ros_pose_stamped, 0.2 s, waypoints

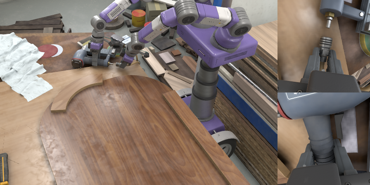R 671 -169 20, 20 19 -96, -57 -78 -27, 38. L 546 -77 31, 20 -41 -89, -56 -79 24, 18. Camera 1122 1291 1234, -32 -65 -69, -90 43 1
right_pose: {position: {x: 0.6708, y: -0.1685, z: 0.0202}, orientation: {x: -0.940, y: 0.310, z: -0.068, w: 0.123}}
right_gripper: {position: 0.0379}
left_pose: {position: {x: 0.5459, y: -0.0770, z: 0.0308}, orientation: {x: 0.933, y: -0.273, z: 0.157, w: 0.176}}
left_gripper: {position: 0.0183}

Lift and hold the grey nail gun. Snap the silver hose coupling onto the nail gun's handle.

right_pose: {position: {x: 0.6707, y: -0.1686, z: 0.0202}, orientation: {x: -0.940, y: 0.310, z: -0.068, w: 0.123}}
right_gripper: {position: 0.0000}
left_pose: {position: {x: 0.5459, y: -0.0770, z: 0.0310}, orientation: {x: 0.933, y: -0.273, z: 0.157, w: 0.176}}
left_gripper: {position: 0.0004}
